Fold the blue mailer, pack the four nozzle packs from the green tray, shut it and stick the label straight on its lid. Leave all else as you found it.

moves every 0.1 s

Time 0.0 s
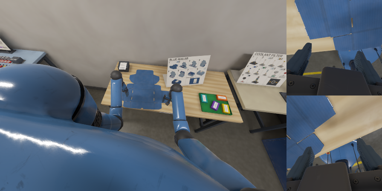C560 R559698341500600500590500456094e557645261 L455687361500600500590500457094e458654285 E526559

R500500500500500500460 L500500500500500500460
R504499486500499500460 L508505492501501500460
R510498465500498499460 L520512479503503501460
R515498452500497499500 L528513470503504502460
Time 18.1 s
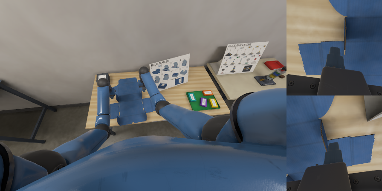C561 R503695370502599487598500518000e533638301 L432693349498600508600502491000e442648268 E490560

R484495502485500497500 L507490478504534503540
R482505499487500498500 L508494480501534502540
R485515497491500498500 L509496482499534502540
R493523494495500499500 L511498483498533502540
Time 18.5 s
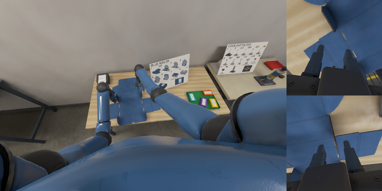C561 R496699369506595470598500518040e525624315 L436691340500599510581506442052e444652258 E490560

R499524493 L511500483498533502540
R501515495 L511500483497534503529
L511501483496534503500
L511501484496533502500
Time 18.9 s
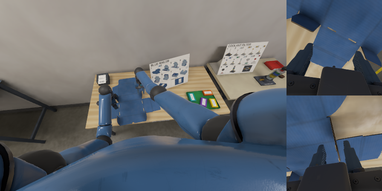C560 R496705368505595469598500518040e523621317 L441691333500600505541505409088e445653253 E490560

L510501486497531502500
L506500491498519501500
L502500497499506500500
L500500500500501500500
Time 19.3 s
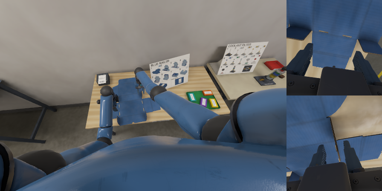C560 R496705368505595470598500518040e524621317 L443691330500600503518503402088e446654251 E490560

hold
R501500500500500500460
hold
hold
hold
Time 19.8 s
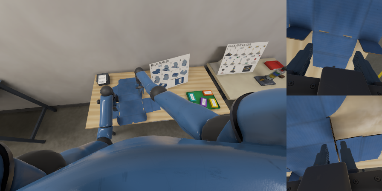C560 R497705368505595469598500518027e524621317 L443691330500600503518503402088e446654251 E490560

hold
hold
R499500500501500500500
R499499498505500501500
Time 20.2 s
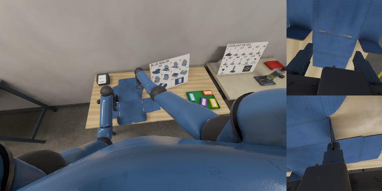C561 R496705368505595470598500518002e524622317 L443691330500600503518503402088e446654251 E490560

R500498496509500502500
R502497493511500502500
R502497492514500502500
R502497491516500503500
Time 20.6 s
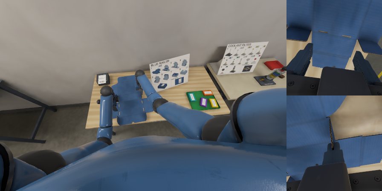C561 R497703366503599486598500518002e529637302 L443691330500600503518503402088e446654251 E490560

R502498491517500503500
R501499491517500503500
R501499491517500503500
R502499491517500503500
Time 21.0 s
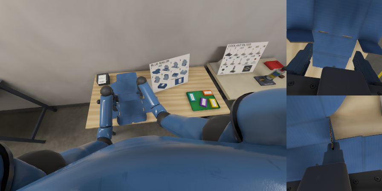C560 R498702362498599511598500518002e536648284 L443691330500600503518503402088e446654251 E490560

R502500491518500503500
R501501491518500503500
R501501491518499503500
R502502491517499503500
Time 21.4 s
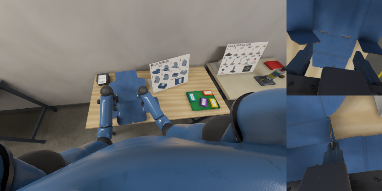C560 R498702358494594533598500518002e543654268 L443691330500600503518503402088e446654251 E490560

R502503491517500503500
R501503491518500503500 L500500500499500500500
R502503491518500503500 L500503500496500499500
R502503492516499503500 L500507500493500499500
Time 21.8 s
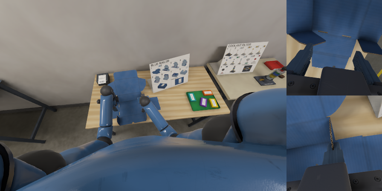C560 R499703354490580559598500518002e551656254 L443692330500600500518500402088e446653253 E490560

R501502495510499502500 L500510500493500499500
R500501499 L500510500495500499500
L500506500
hold
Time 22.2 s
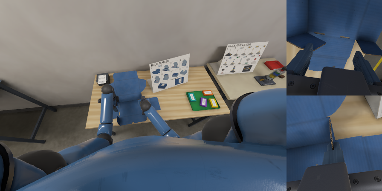C561 R499704352488575565598500518002e554656250 L443696330501600493518493402088e446653256 E490560

hold
hold
R500499500501500500538
hold
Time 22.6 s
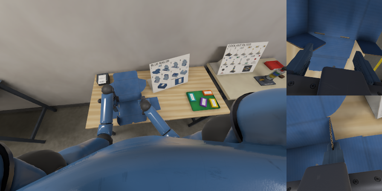C560 R499704353488575565598500518002e554656250 L443696330501600493518493402088e446653256 E490560

hold
hold
hold
hold
